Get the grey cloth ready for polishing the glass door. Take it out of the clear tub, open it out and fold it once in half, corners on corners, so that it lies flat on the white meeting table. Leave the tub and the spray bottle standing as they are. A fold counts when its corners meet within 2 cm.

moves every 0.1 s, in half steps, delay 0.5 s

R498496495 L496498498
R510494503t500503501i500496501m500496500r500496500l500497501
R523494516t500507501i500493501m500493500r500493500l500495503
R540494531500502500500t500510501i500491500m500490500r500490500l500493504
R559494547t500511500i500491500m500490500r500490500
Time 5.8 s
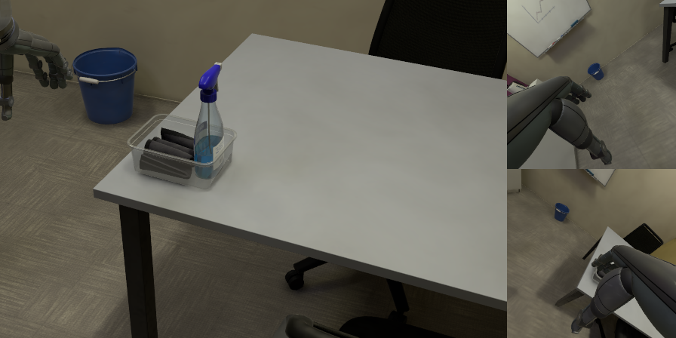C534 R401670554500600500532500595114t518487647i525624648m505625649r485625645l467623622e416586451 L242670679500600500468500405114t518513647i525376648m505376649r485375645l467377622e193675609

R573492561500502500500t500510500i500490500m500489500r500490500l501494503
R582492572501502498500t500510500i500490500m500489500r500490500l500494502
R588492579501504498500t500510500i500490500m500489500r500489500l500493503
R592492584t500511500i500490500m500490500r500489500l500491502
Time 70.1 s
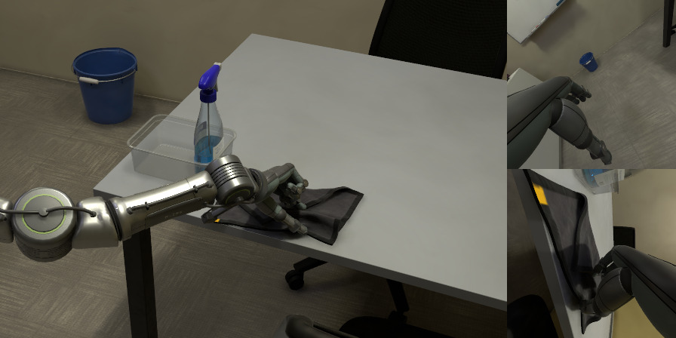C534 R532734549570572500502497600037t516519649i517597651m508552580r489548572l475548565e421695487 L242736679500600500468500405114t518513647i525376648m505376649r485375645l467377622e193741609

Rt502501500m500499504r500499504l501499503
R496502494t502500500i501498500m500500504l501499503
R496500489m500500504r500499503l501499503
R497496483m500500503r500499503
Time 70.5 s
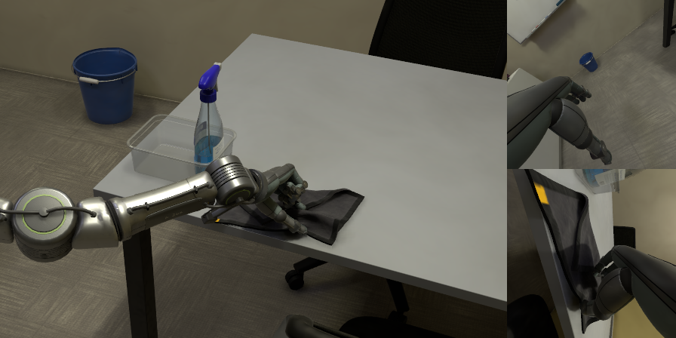C534 R532735549570572500503497600034t516521648i517594649m508553576r488550568l474549562e421695487 L242736679500600500468500405114t518513647i525376648m505376649r485375645l467377622e193741609

R497494479m500500503l500500502
R497488479r500500502
R496480480m500500502l500500501
R496462485
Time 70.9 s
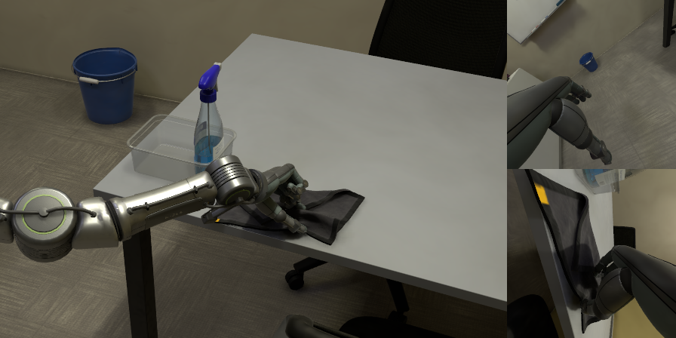C534 R532735549569572500502497600032t516522647i517593649m508552581r488549572l475548565e421695487 L242736679500600500468500405114t518513647i525376648m505376649r485375645l467377622e193741609

R496442489r500500501l501500501
R496442494t500496500i500502500m500500503r500500502l500500502
Rt500492500i500505500r500500502l500500502
R496486498t500490500i500509500
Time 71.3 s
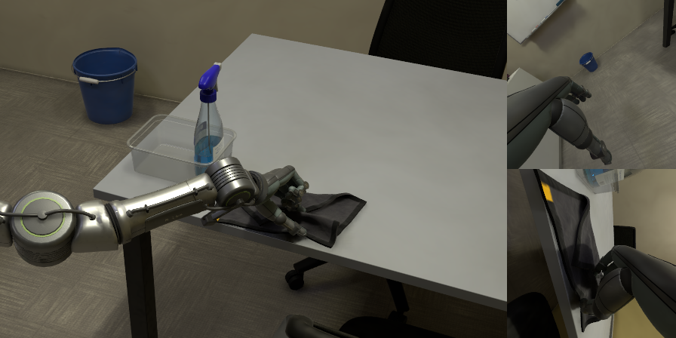C534 R532734546569572500503498600032t518522647i517592649m508552585r488548575l474547568e421694484 L242736679500600500468500405114t518513647i525376648m505376649r485375645l467377622e193741609

Rt500489500i500510500
Rt500489500i500511500
Rt500489500i500511500
R493492496501502503500t500508500i500495500
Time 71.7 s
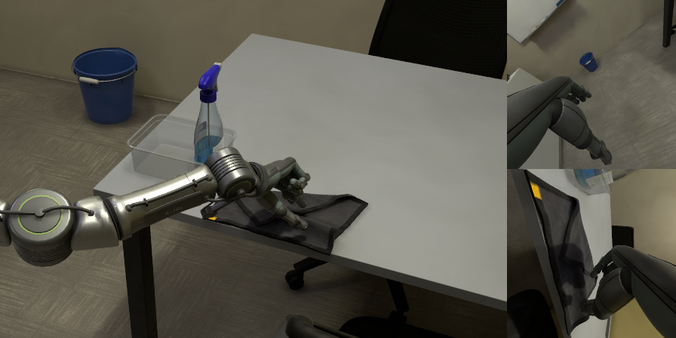C534 R532727544569572500502498600033t518521647i518592649m508552587r488548577l475547569e422690481 L242736679500600500468500405114t518513647i525376648m505376649r485375645l467377622e193741609

R490486493504504509500t500508500i500495500
R485478490505508516500
R479472488509512522500t500505500i500497500
R475468488511516528500i500495500
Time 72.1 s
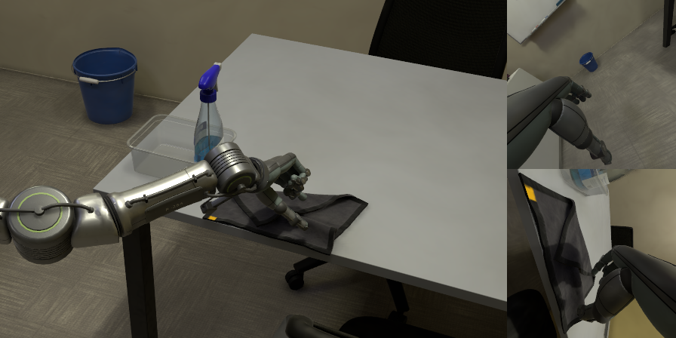C534 R532725544569572500502498600054t518506648i517606649m508552589r488548578l474547571e422690481 L242736679500600500468500405114t518513647i525376648m505376649r485375645l467377622e193741609

R476466486512518530500t500504500
R476466486512518530500t500504500i500495500
R475472483512516530500t500504500i500495500
R473478482514516529500t500504500i500495500
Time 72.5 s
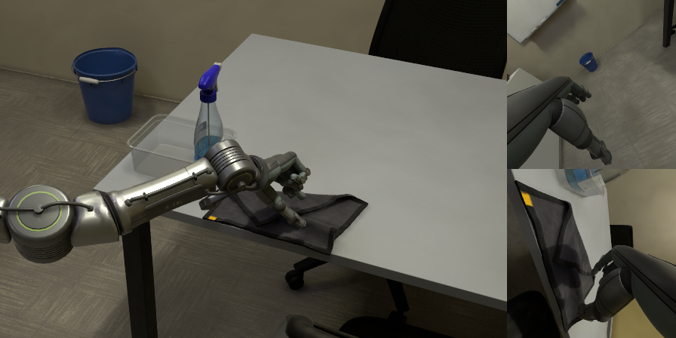C534 R531724543566575500505496600047t518512648i517602649m508552589r488548578l474547571e422688480 L242736679500600500468500405114t518513647i525376648m505376649r485375645l467377622e193741609

R475486479517516529500t500503500i500495500
R473496478518514527500t500503500i500495500
R472502475521514526500t500503500i500495500
R472504475522514524500t500503500i500495500
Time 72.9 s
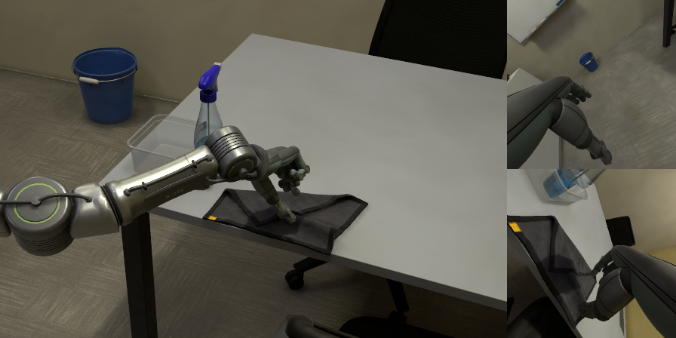C534 R526719541550587499518491598038t518518648i518596649m508552589r488548578l474547571e423683479 L242736679500600500468500405114t518513647i525376648m505376649r485375645l467377622e193741609

R472506475522514524500t500503500i500495500
R474506476520514523500t500503500i500495500
R478504480517512520500t500503500i500495500
R483502485513508513500t500503500i500494500
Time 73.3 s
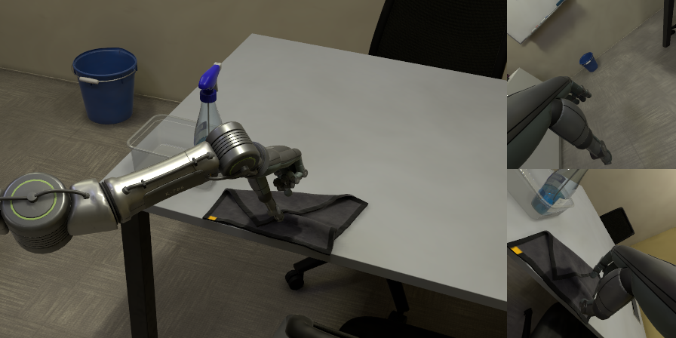C534 R522717538536593504527485595032t518522648i518590649m508552589r488548578l474547571e423681477 L242736679500600500468500405114t518513647i525376648m505376649r485375645l467377622e193741609

Rt500503500i500494500
R494498495503502504500t500503500i500494500
Rt500504500i500494500
Rt500504500i501494500
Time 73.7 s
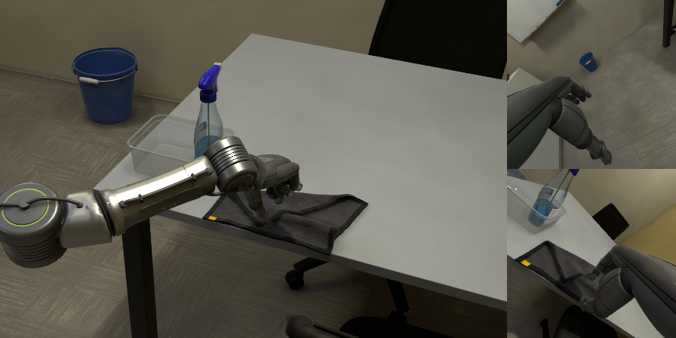C534 R517719534521597515540478589024t518526648i518583649m508552589r488548578l474547571e422680466 L242736679500600500468500405114t518513647i525376648m505376649r485375645l467377622e193741609

Rt500504500i501494500
Rt500504500i501494500
Rt500504500i501494500
Rt500504500i501494500
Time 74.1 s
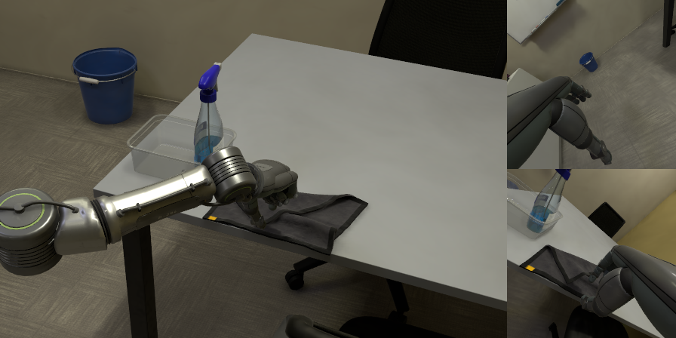C534 R515720533517597519543476587017t518529648i518576649m508552589r488548578l474547571e421680464 L242736679500600500468500405114t518513647i525376648m505376649r485375645l467377622e193741609

Rt500504500i501494500
Rt500504500i500495499
Rt500504500i500496499
Rt500505500
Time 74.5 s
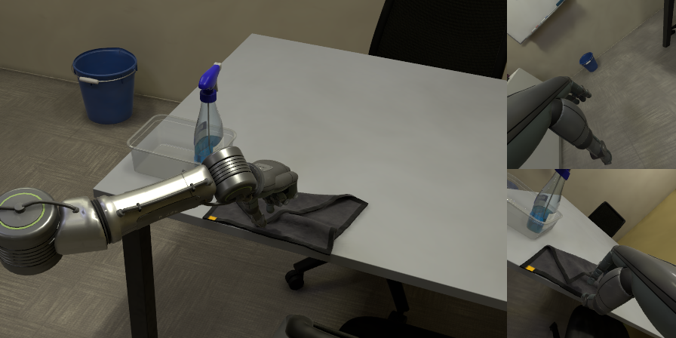C534 R515720533517597518543476587010t518533648i519570650m508552589r488548578l474547571e421680464 L242736679500600500468500405114t518513647i525376648m505376649r485375645l467377622e193741609

R496496500501500498500t500505500
R489502504506498496500t500505500
R483510507514496494500t500505500
R474522512521492493500t500505500
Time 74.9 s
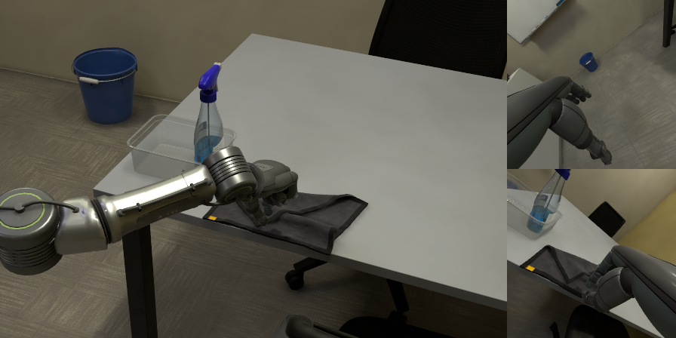C534 R515720533517597518543476587000t518539648i520561649m508552589r488548578l474547571e421680464 L242736679500600500468500405114t518513647i525376648m505376649r485375645l467377622e193741609

R471528514527492491500t500505500
R472526515524492492500t500504499i501496499
R477520511519494494500t500504498m500500497r500500498l501500498
R484510505513496497500t500504498i501494498m500499496r500500496l501500497
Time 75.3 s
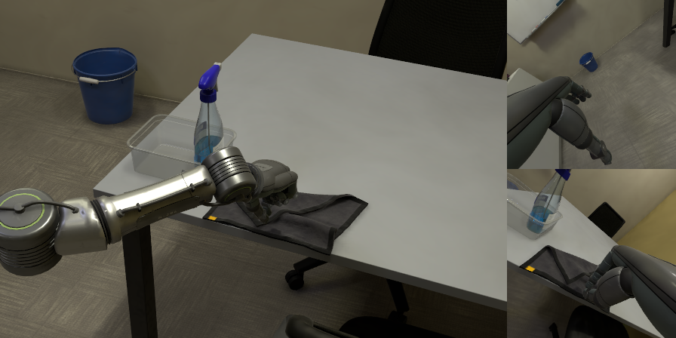C534 R515720534517597519543475587000t518544648i520561649m508552589r488548578l474547571e421680463 L242736679500600500468500405114t518513647i525376648m505376649r485375645l467377622e193741609

Rm500500496
R496498500503500499500m500500496r500500497l500501497
R496498498r500501498
Rm500500498r500501498
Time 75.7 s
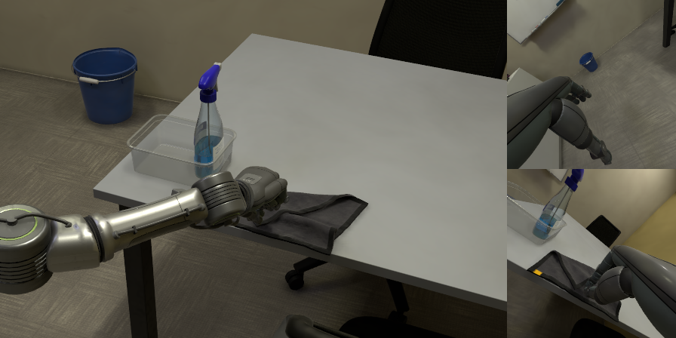C534 R511724537521592533537461584000t518547648i520562650m508552589r488548578l474547571e419682455 L242736679500600500468500405114t518513647i525376648m505376649r485375645l467377622e193741609

Ri500497499
R497498496t500504499m500500499
R497510496i501497499
R496522498
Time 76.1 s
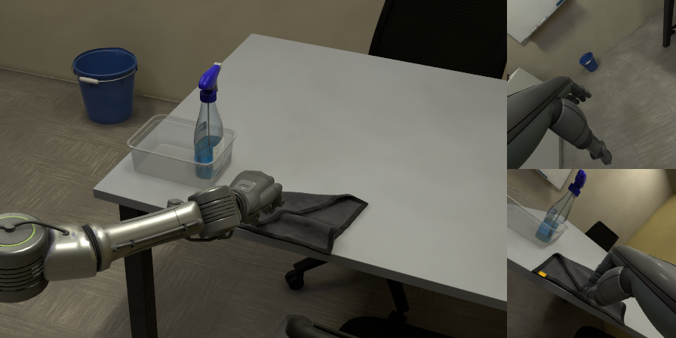C534 R509726538522590538535456583000t518547648i520561649m508552584r488548574l475547567e419683453 L242736679500600500468500405114t518513647i525376648m505376649r485375645l467377622e193741609

R496528503
R496524512
R496514531
R496504554
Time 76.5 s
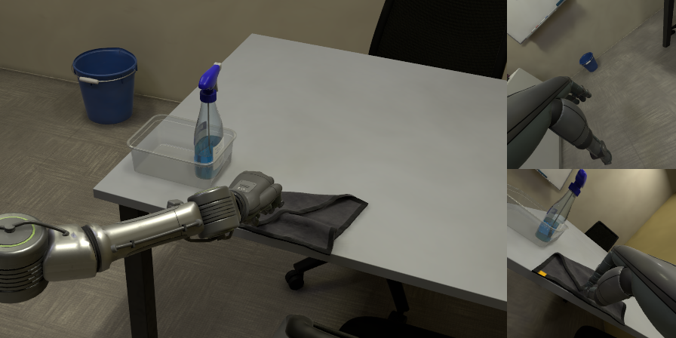C534 R509727538522590538535456583000t518547648i520561649m508552581r488549573l474548566e419683453 L242736679500600500468500405114t518513647i525376648m505376649r485375645l467377622e193741609

R495498569
R496496576t501510496i502490496
R496496576t503525489i505475488
R495496578t505538480i507462478m500501498r500501498l500500498
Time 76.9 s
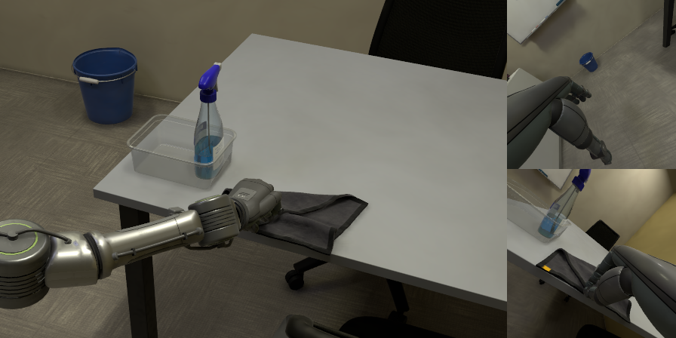C534 R509731539522590538535456583000t518547648i520561649m508552581r488549572l474548566e419687454 L242736679500600500468500405114t518513647i525376648m505376649r485375645l467377622e193741609

R495496578t505539479i508461477m500500497r500501497l500501497
R495496578t506539480m500500496r500501497
R495494578m500500497r499501497l501501497
R495496578m500501497r499501497l500501498
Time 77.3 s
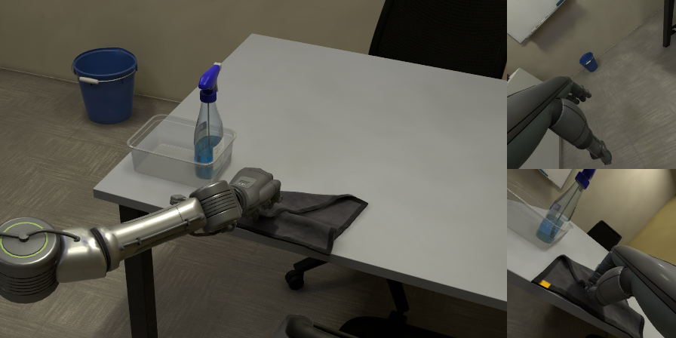C534 R509732552522590538535456583000t518548647i521560649m508552581r488549572l474548566e420692462 L242736679500600500468500405114t518513647i525376648m505376649r485375645l467377622e193742609

R495496578i508461477l500501498
R495496578m500501498
R495496578
R494494575
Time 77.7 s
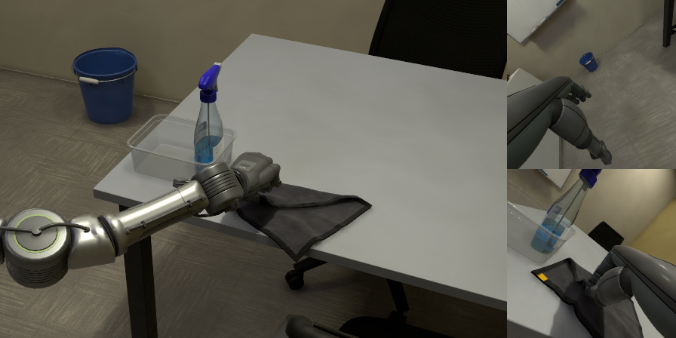C534 R509732566522590538535456583000t516549647i520559649m508552578r488550569l474549563e420697475 L242736679500600500468500405114t518513647i525376648m505376649r485375645l467377622e193742609

R495482564498502499500i508461476
R497468547496502498500
R500444513492504498500
R505426476487506498500t507539479i508461476
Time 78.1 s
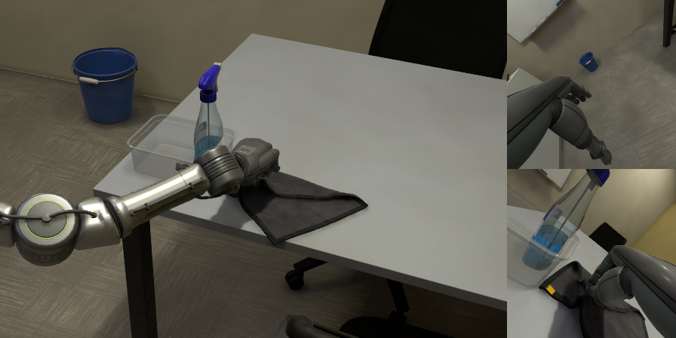C534 R509732581522590538535456583000t516550647i520559649m508554575r488551567l474550561e420699494 L242736679500600500468500405114t518513647i525376648m505376649r485375645l467377622e193742609

R511430436483508498500
R516446410481508502500r500501499
R519464395480510504500
R519470391479510505500
